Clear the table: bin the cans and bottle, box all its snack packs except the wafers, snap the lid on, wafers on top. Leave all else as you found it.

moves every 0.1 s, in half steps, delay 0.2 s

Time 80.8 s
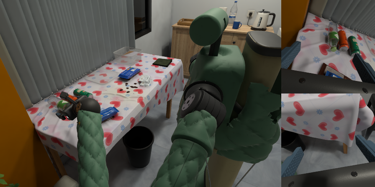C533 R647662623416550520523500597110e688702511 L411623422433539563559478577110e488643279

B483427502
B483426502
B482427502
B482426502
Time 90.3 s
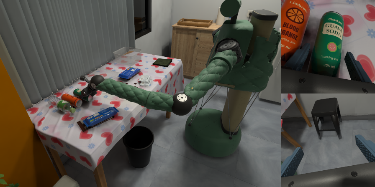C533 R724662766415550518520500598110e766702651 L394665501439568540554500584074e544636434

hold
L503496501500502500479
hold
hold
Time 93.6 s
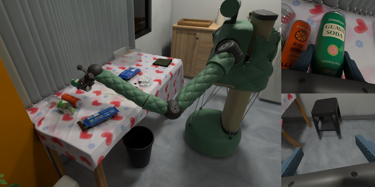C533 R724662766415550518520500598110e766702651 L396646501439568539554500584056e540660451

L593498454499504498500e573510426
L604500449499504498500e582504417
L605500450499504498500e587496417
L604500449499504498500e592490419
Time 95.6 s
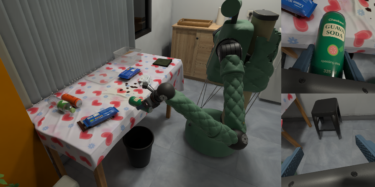C533 R724662765415550518521500598110e766702651 L498654450445571544564501577056e627690420

L567592497499504498500
L548602508499504498500
L533602518e562546552
L522608527500504500500e555546556
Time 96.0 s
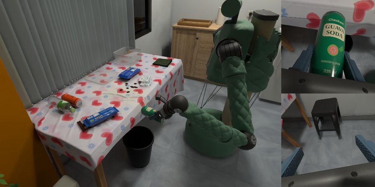C533 R724662765415550518521500598110e766702651 L512672448447571546566500575056e646701430

L513610532e550540554
L509608533500502500500e545534548
L509604533500502500500e540532547
L509606533500502500500e538530548
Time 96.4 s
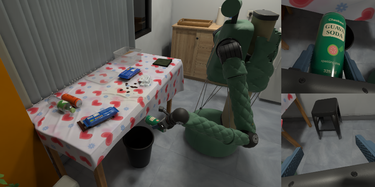C533 R724662765415550518521500598110e766702651 L516695454448571548568500574056e657709441

L506608532500502500500e534526548
L506608532500502500500e531526547
L509606533500502500500e529524548
L509608533500502500500e528522546
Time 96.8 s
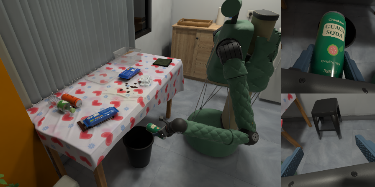C533 R724662766415550518521500598110e766702651 L517718461449571549569500572056e664716451

L506608532500502500500e523520544
L504606536500502500500e514522544
L497604541500502500500e505524544
L485596549499502498500e493524541
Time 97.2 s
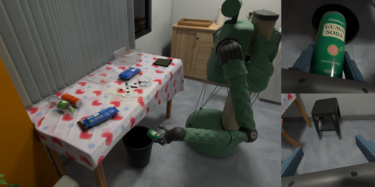C533 R724662766415550518521500598110e766702651 L519742468450570550570500571056e669720461

L474592557497502499500e479524541
L459580563497502499500e463526539
L450568568496502497500e452528538
L439554573496500497500e441528539
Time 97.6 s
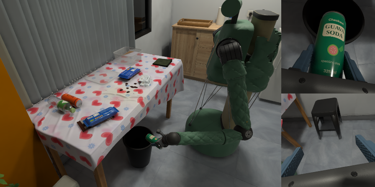C533 R724662766415550518520500598110e766702651 L514761480451571550572500570056e665726470

L438540569496500497500e439524535
L449524555
L464514537499500498500
L483506519
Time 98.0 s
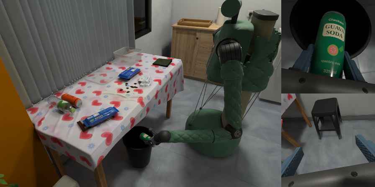C533 R724662766415550518520500598110e766702651 L502770494452573549572500570056e653731477

L493500508
hold
hold
hold
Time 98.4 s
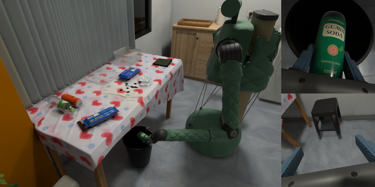C533 R724662766415550518521500598110e766702651 L499771497453573549572500570056e650731478

hold
L499502498
L498504496
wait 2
L487508515493500494500
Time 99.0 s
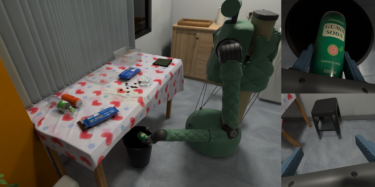C533 R724662766415550518521500598110e766702651 L499771497453573549572500570056e650731478

L473522533488500488500
L460538550483500482500e436510524
L452554558479498479500e421512533
L456572552481498483500e428510534
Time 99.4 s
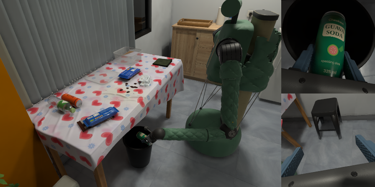C533 R724662766415550518521500598110e766702651 L494776503458580543572500569056e642732480

L465588539485500487500e440510533
L475596527491500491500e454508533
L482594522494500492500e462506531
L489576514496500495500e472504524
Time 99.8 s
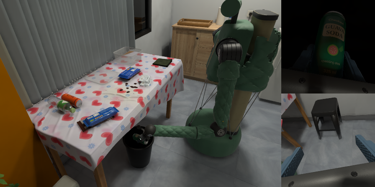C533 R724662766415550518520500598110e766702651 L487791511467588534572500570056e629735487

L491550509496500497528
L495524504
L498506501
hold
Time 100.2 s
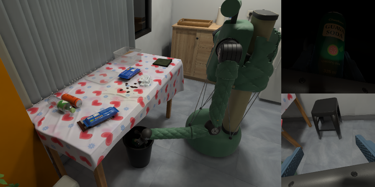C533 R724662766415550518521500598110e766702651 L484806514470590532572499570059e624735491

hold
hold
hold
hold
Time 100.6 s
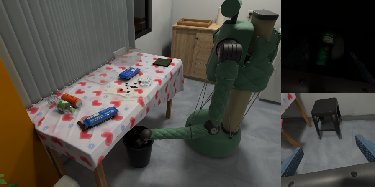C533 R724662766415550518521500598110e766702651 L484806514470590531572500570084e624735491

hold
hold
hold
L505476496501500502500
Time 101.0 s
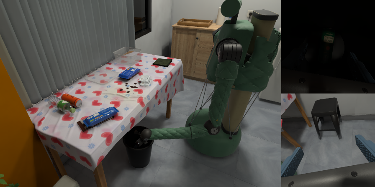C533 R724662766415550518521500598110e766702651 L484806514470590531572500570084e624735491

L509450491502500504500
L513424485504500505500e528496480
L516408482507500506500e534496477
L523398474508500507500e542494471
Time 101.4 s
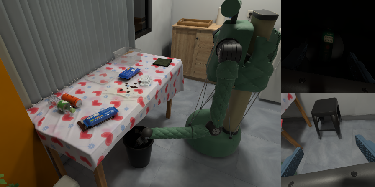C533 R724662766415550518521500598110e766702651 L486795512468589533571500570084e628735488

L533400467511500510500e553492466
L548414451516500515500e571490464
L558434440517500518500e586488466
L566450433517500516500e588484467
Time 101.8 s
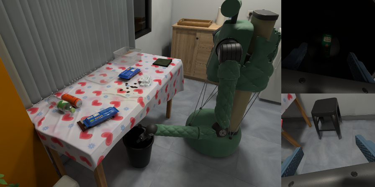C533 R724662766415550518521500598110e766702651 L494775503460582541571500570084e640733481

L568456428516500515500e587480468
L567454426512500512500e580478469
L564450425511500508500e571476469
L551436430508500507500e554474465
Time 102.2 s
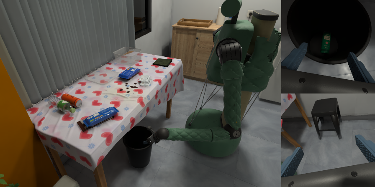C533 R724662766415550518521500598110e766702651 L507766490453574548571500570084e658729474

L537422434507500506500e540474463
L522408443504498503500e520478462
L508402452e505480460
L498398459500498500500e491480458
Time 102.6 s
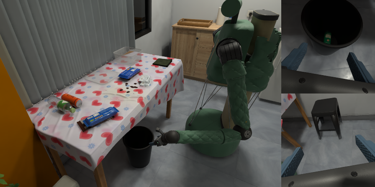C533 R724662766415550518521500598110e766702651 L515750477449570551571500571084e667724467

L492394464e481480456
L487394468500498500500e474480455
L485396469e470480455
L486392467500498500500e466478452
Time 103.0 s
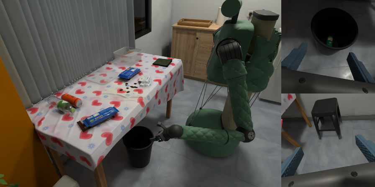C533 R724662766415550518521500598110e766702651 L515728469449570550570500572084e664720457

L487396468499498498500e464476453
L487392468499498498500e459472451
L485392469499498498500e457470452
L485392469500498500500e455470451
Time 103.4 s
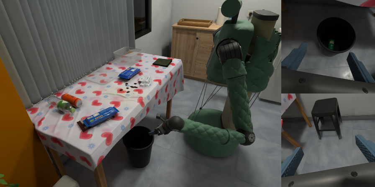C533 R724662766415550518521500598110e766702651 L512706462448571548569500573084e656714447

L486396471500496500500e455468451
L484396470e450464451
L478392473499498498500e441460450
L468394475499498498500
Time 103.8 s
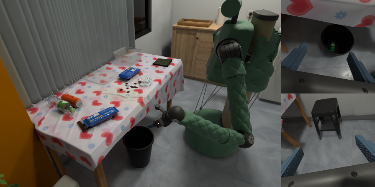C533 R724662765415550518521500598110e766702651 L509683455447571547567500574084e646707437

L458402482500496500490
L444404489500496500500
L432412497500496500500
L418424504500496500500
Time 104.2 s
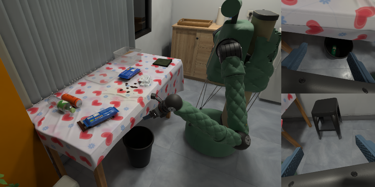C533 R724662765415550518521500598110e766702651 L501662450447571546565500576074e631697426

L406436511501496502500e409442470
L402454517499496503500e413448479
L397464525499494503500e414448483
L396476529501494502500e421450487
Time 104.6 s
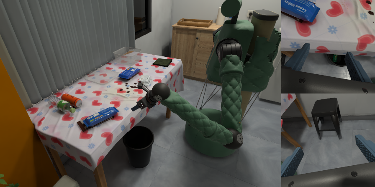C533 R724662765415550518521500598110e766702651 L481649452446571544563500578074e612684419

L394480532e420450494
L392484533501496502500e419452501
L394486532502496504500e419456507
L395486534502494504500e418462514
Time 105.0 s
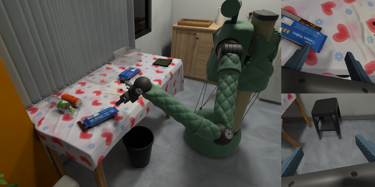C533 R724662766415550518520500598110e766702651 L459645458444571543561499580074e594673417

L399486534e423458514
L401486534500496504500e422460521
L402486531500496504500e420476536
L404486532501496502500e415488549
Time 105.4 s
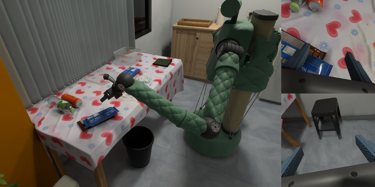C533 R724662766415550518520500598110e766702651 L437642464442570542558500581074e577663420

L403486533501496502500e411494560
L399486534502496504500e411488564
L395486536502496504500e414478562
L397484535499496503500e414474567
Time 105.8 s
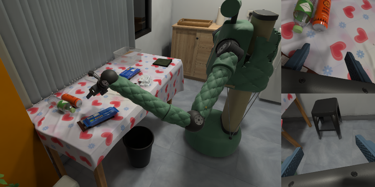C533 R724662766415550518520500598110e766702651 L416640470441569541556499583074e558660431

L402486535499496503500e417476572
L415486531499496503500e429480569
L440490524499496503500
L466492516
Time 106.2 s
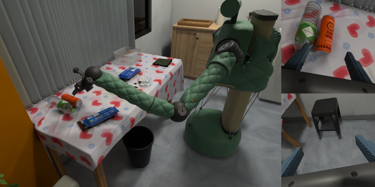C533 R724662766415550518520500598110e766702651 L395638476439569539553499585074e542654445

L487496510
hold
hold
hold
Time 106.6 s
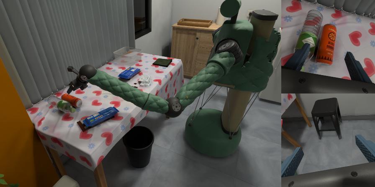C533 R724662765415550518521500598110e766702651 L390637478438569538553500585074e538652449

hold
hold
L504492503
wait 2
L503496501
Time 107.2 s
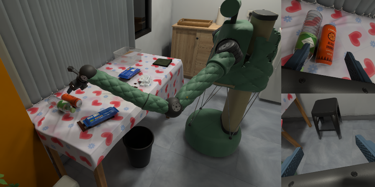C533 R724662766415550518521500598110e766702651 L390637478438568538553500585074e538653449

hold
L503498501
L504514503
L504534503
L503556505
L502572508
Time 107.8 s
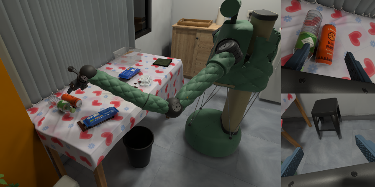C533 R724662766415550518521500598110e766702651 L391640479438568538553500585074e539654448

L493578512e508536516
L484574517
L474560524
L469544523
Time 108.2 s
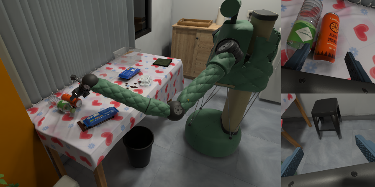C533 R724662765415550518521500598110e766702651 L389655480438568538553500585074e541661451

L472536520
L480518514
L492504506
hold
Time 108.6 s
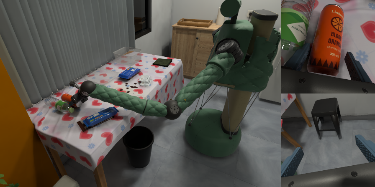C533 R724662766415550518520500598110e766702651 L383665484438568538553500585074e538662456

L503494501
L503494501500500500478
hold
hold
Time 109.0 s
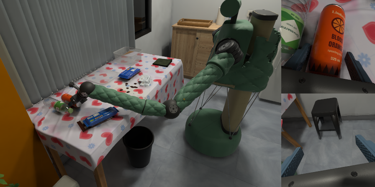C533 R724662766415550518521500598110e766702651 L382666485438568538553500585069e537662457

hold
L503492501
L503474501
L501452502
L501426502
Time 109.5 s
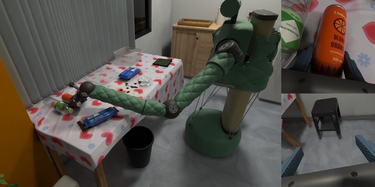C533 R724662766415550518521500598110e766702651 L382665485438568538553500585056e537661456

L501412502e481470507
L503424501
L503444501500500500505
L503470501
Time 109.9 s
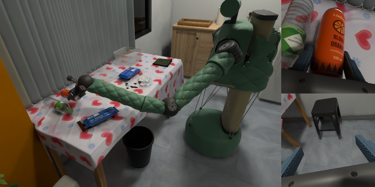C533 R724662766415550518521500598110e766702651 L382651485438568538553500585057e534656457

hold
hold
hold
L503494501
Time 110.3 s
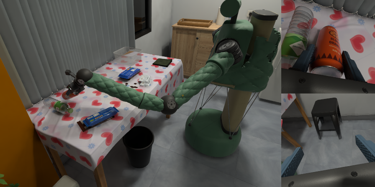C533 R724662766415550518521500598110e766702651 L382646485438569538553500585056e533654456

hold
hold
hold
L523496492
L545496479
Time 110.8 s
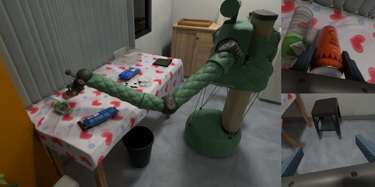C533 R724662766415550518521500598110e766702651 L382646485438568538553500585056e533654456

L571496464500502500500
L589498460500504500500e566526433
L602500454500506500500e580526425
L602500454e583516423
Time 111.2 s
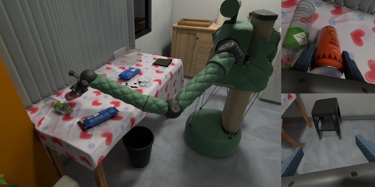C533 R724662766415550518520500598110e766702651 L393646480438569538553500585056e544658444

L603500451499504498500e587508421
L606500452499504498500e590502424
L600498455501506497500e586502435
L599498453e585510446
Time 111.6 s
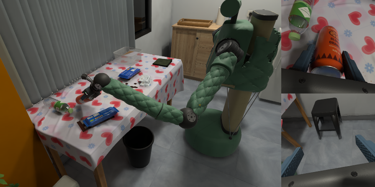C533 R724662765415550518521500598110e766702651 L414647469439569539555501584056e563661428

L595500457499504498500e581512455
L593500458499504498500e583508456
L590498457499504498500e581506460
L590502457499504498500e577516470
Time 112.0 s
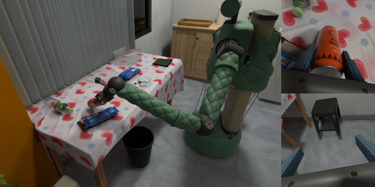C533 R724662766415550518521500598110e766702651 L435647460441569541557500582056e581662417

L594502456499504498500e578524479
L598502454499504498500e578534487
L599502453498504496500e575540495
L603502451
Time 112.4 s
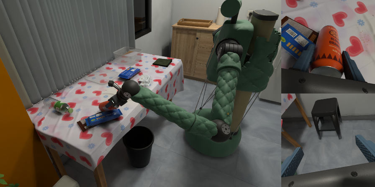C533 R724662766415550518521500598110e766702651 L454648451442570542559500580056e598668412

L603502451499504498500
L604508453499504498500
L606514457499504498500
L602524463498504496500
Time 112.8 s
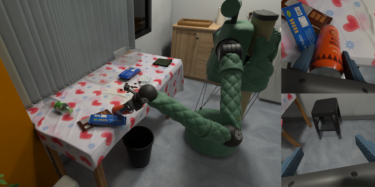C533 R724662766415550518521500598110e766702651 L475649440444570543561500579056e615678413

L601540470498504496500
L595556482499506498500
L586572495e581564546
L569584510499504498500
